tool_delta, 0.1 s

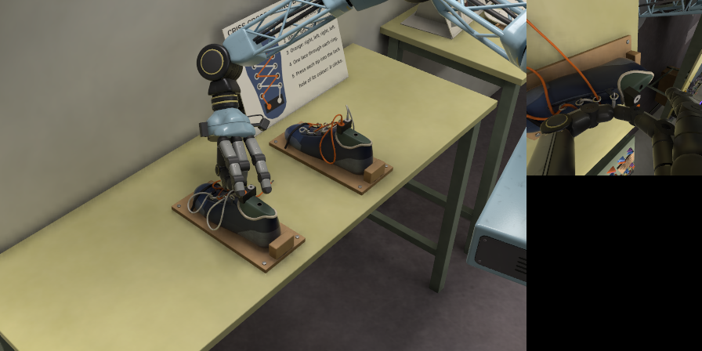R -77 974 1143, 11 76 -64, 42 -62 -66, 0, tips 0 -12 159, 30 94 176, 0 7 161, -30 94 176. Base. Camera 1087, -1 63 77, 100 2 0

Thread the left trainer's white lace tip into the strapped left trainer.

R508501500497503498500t500509495i500500500m500485491r500499501 B500500500
